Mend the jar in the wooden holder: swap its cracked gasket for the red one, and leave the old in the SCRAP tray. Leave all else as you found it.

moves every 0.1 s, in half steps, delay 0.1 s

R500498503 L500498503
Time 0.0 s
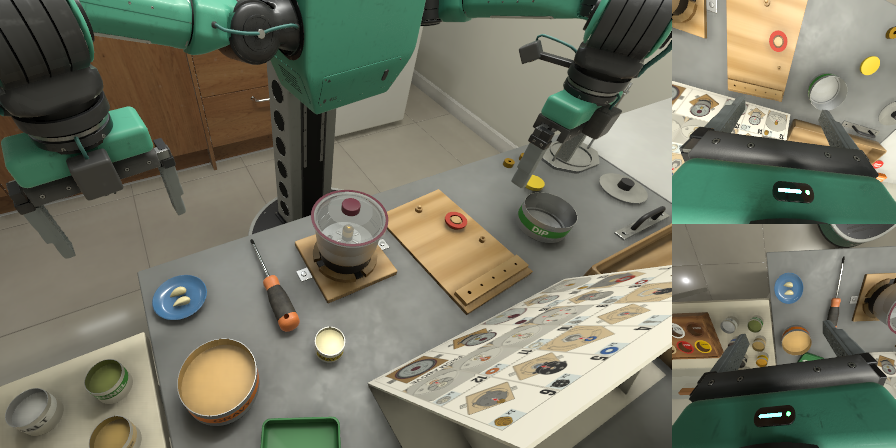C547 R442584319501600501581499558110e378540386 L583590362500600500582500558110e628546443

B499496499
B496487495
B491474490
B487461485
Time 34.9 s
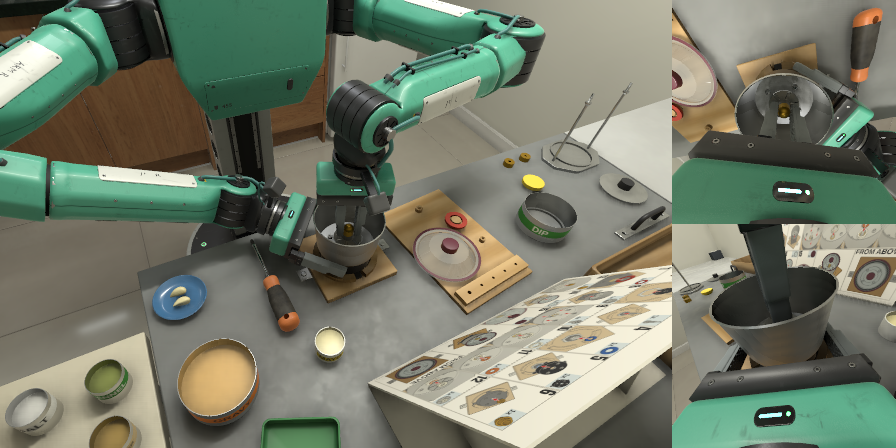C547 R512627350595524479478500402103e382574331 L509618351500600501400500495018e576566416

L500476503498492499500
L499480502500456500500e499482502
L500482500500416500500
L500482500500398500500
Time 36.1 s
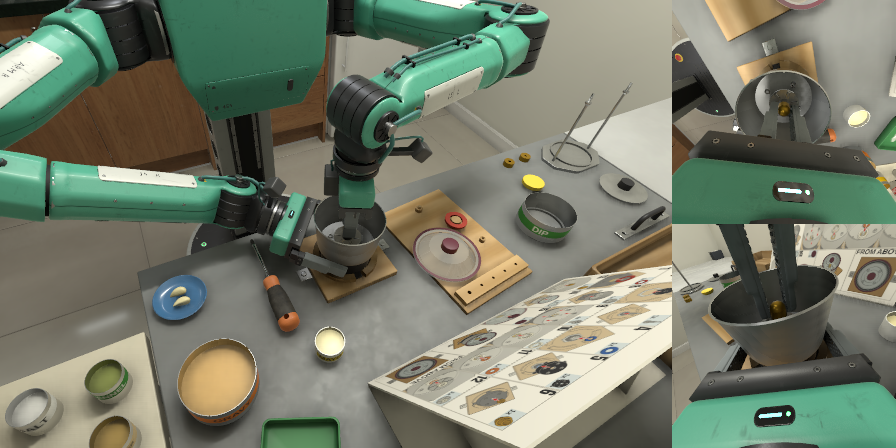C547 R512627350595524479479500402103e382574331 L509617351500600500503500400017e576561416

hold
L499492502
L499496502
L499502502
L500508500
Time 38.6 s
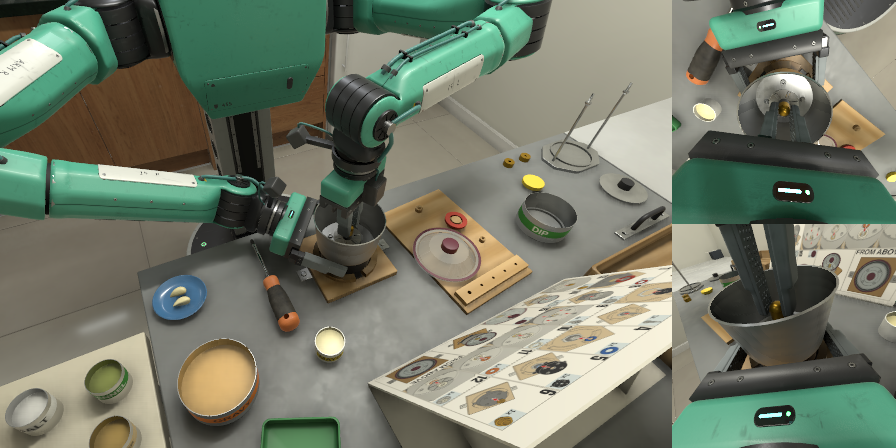C547 R512627350595524479479500402103e382574331 L508617351500600500546500589018e575554416

L502518501500392500500
L502518501500398500500
L502518501500428500500e497498497
L502518501500458500500e497498497
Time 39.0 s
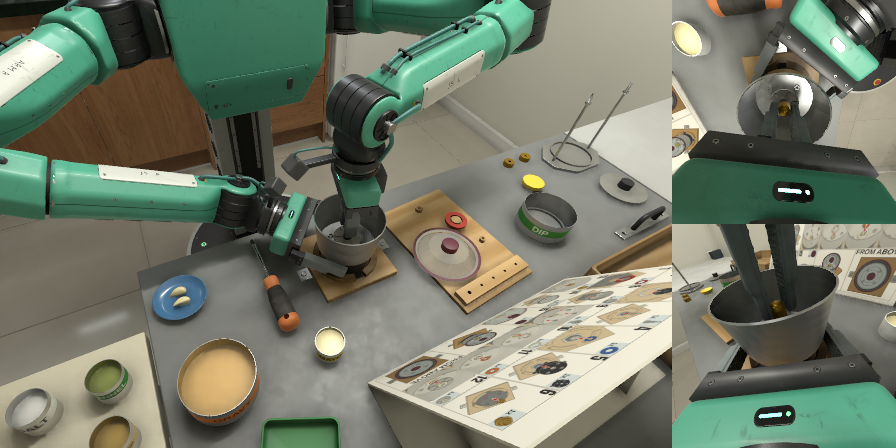C547 R512627350595524479478499402103e382574331 L508617351500600500480500598017e574552417

L502518501500474500500
L502518501500478500500
L499518502500478500500e493490496
L493520502503480500500e462416499
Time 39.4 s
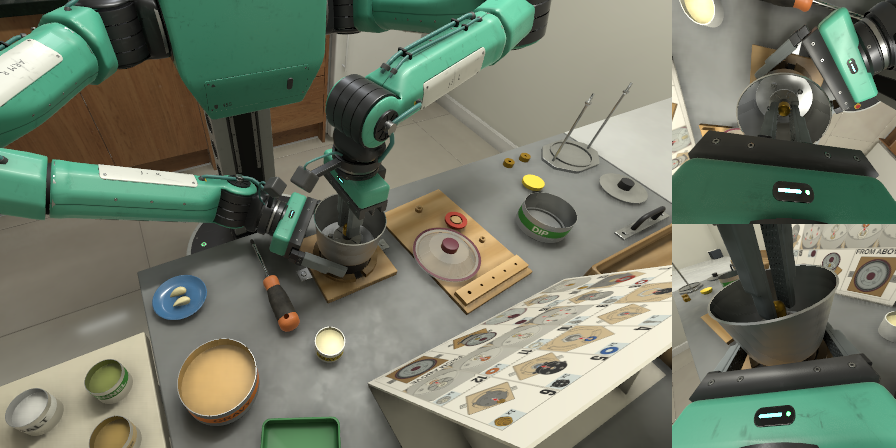C547 R512627350595524479478500402103e382574331 L509617351500600500450500586018e574550417

L496518502500478500500e434364504
L499516502500476500500e427376506
L503514503500476500500e431410502
L503514503500480500500e438434500
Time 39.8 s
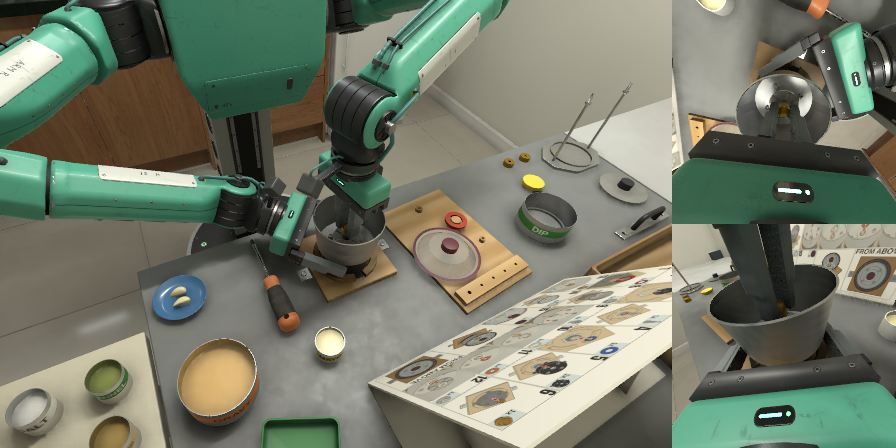C547 R512627350595524479478500402103e382574331 L508617351500600500438500579018e563528418

L503512503500488500500e460464498
hold
hold
L503512503500498500510
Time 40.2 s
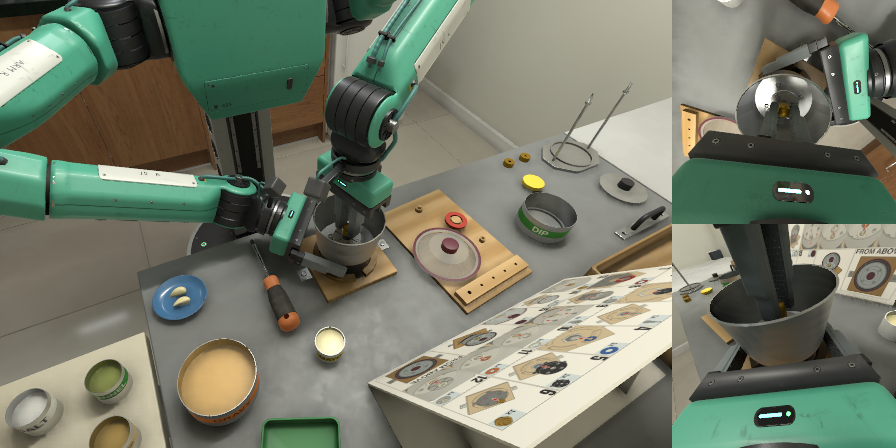C547 R512627350595524479478500402103e382574331 L508617351500600500430500571018e555518419

L503512503501498498508
L503512503501500498500
hold
L502502504500510500500
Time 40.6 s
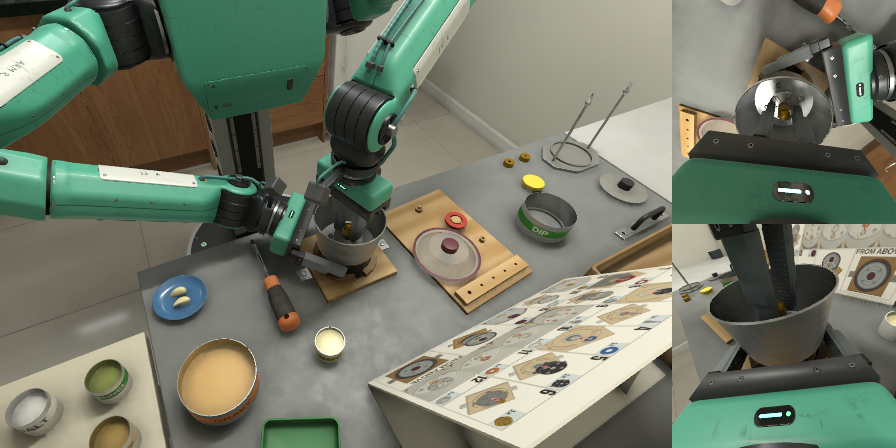C547 R512627350595524479478500402103e382574331 L509619351500600500430500571026e555518418

L500500503500550500500
L502500501500592500500e529534496
L503500503500610500500
L502500501500614500500e532540496
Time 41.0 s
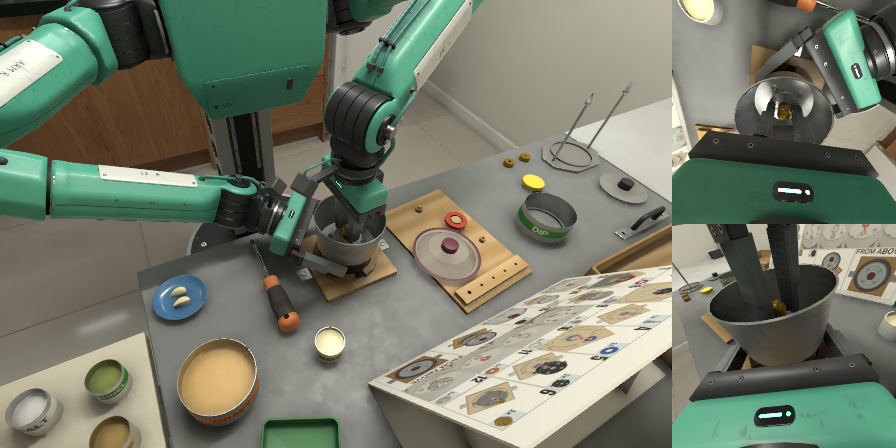C547 R512627350595524479478499402103e382574331 L509619351500600500458500591026e558522418

L502500501500614500500
L502500501500614500500e524536497
L500500503500614500500
L500500503500614500500e519534495
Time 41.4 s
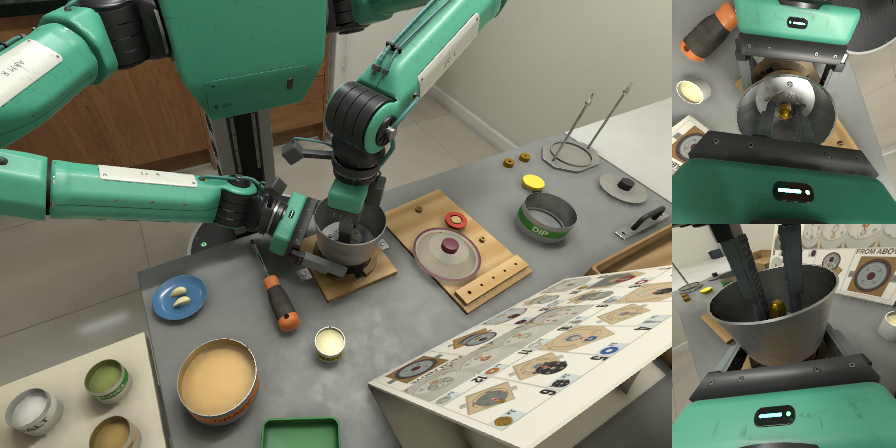C547 R512627350595524479478499402103e382574331 L509619351500600500539500592026e564529418

L500500503500614500500
L502500501500614500500e517534496
L502500501500614500500
L502498501500616500500e511528496
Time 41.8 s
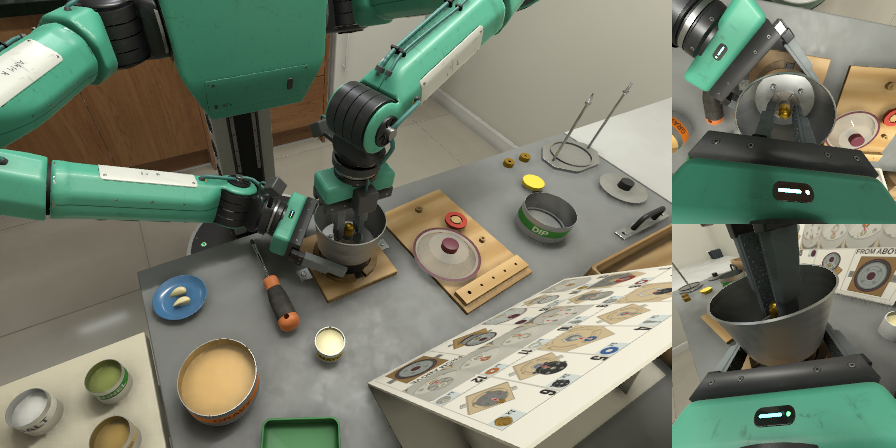C547 R512627350595524479478499402103e382574331 L509619351500600500594500533026e569536418

L500498503500614500500
L499498502500614500500e508526496
L500500503500614500500
L500500500500614500500e508526496
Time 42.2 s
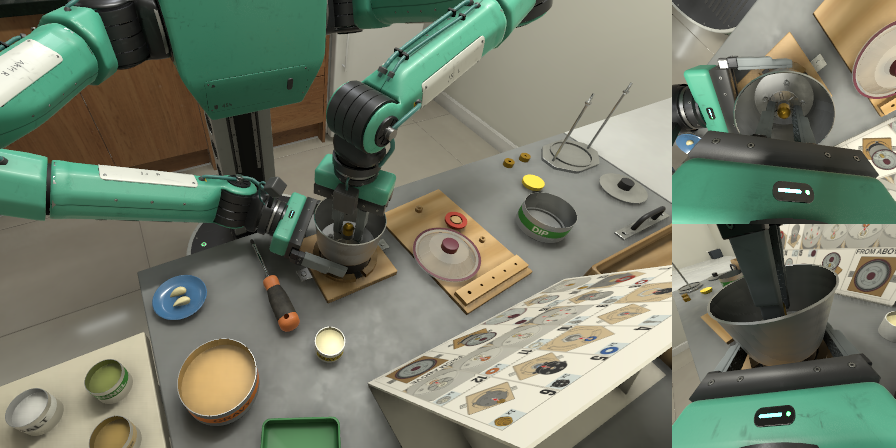C547 R512627350595524479478499402103e382574331 L509619351500600500592500461026e571542417

L502500501498614499500
L500500500498616499500e505520497
L500500503500614500500
L500498503500614500500e504518498
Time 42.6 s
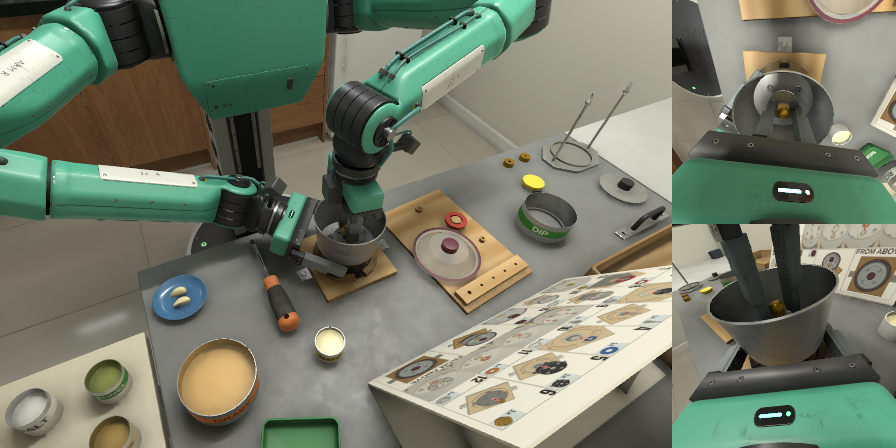C547 R512627350595524479478499402103e382574331 L509619351500600500533500405026e573547417

L502498501500614500500
L502500501500614500500e503518497
L502500501500614500500
L502498501500616500500e503518497
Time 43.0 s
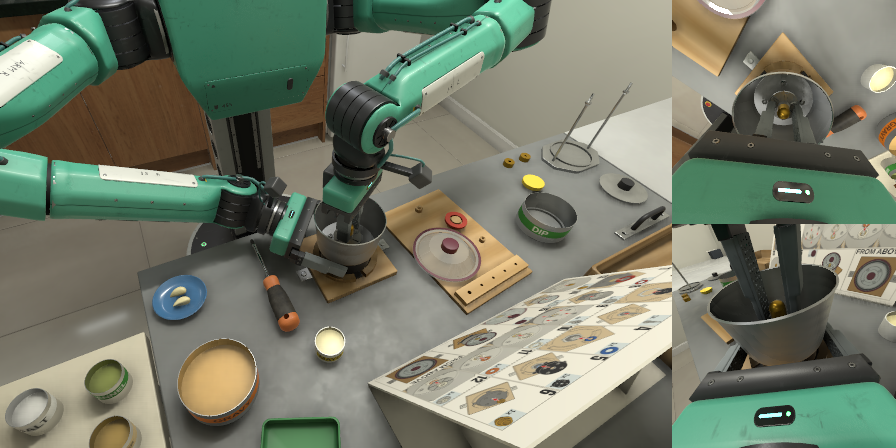C547 R512627350595524479478499402103e382574331 L509619351500600500443500418026e574551416

L500500503500616500500
L499500502500604500500e503512500
L499500502500562500500
L500498500500522500500
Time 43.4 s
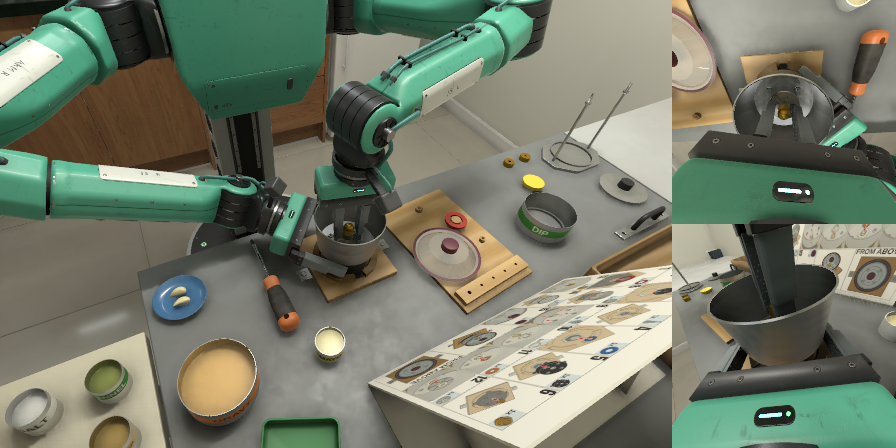C547 R512627350595524479478499402103e382574331 L509619351500600500401500485026e575554416

hold
hold
L500500503500500500474
hold
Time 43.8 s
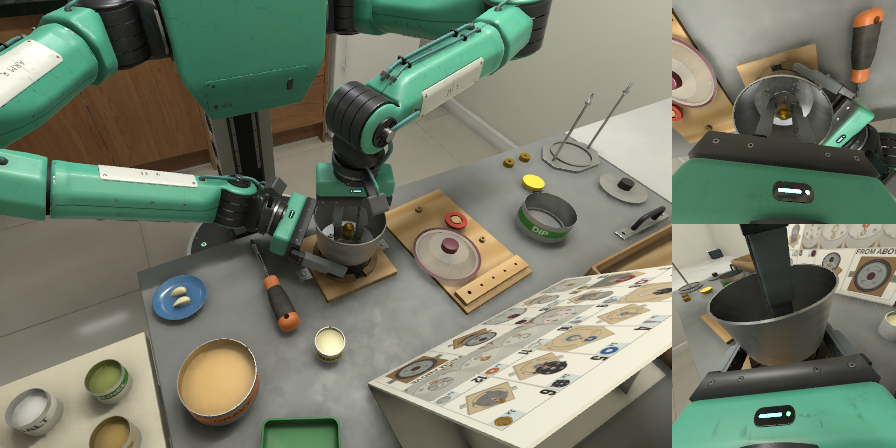C547 R512627350595524479478499402103e382574331 L509619351500600500400500495026e575554416

hold
hold
L502498501500490500500
L502498501500450500500
